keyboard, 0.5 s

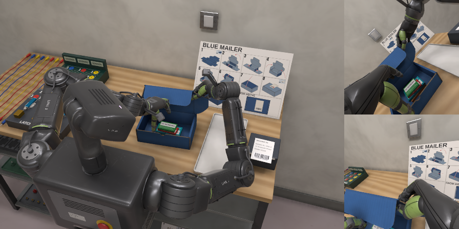R 62 837 1040, -70 69 15, 24 4 97, 0, tips 14 37 124, 21 48 124, 5 51 123, -12 52 122, -28 51 109. L -68 864 935, 11 98 19, -54 22 -82, 94, tips 15 9 124, 21 -93 128, 5 -107 125, -12 -104 122, -27 -99 104. Base. Camera 1868, -2 67 74, 100 3 0

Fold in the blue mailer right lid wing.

R> w1 thumb -2 -6 4 index 0 -3 -2 ring -1 2 1 L> a14 f61 w55 k9 e2 j6 z2 index 0 -8 -2 middle -1 1 0
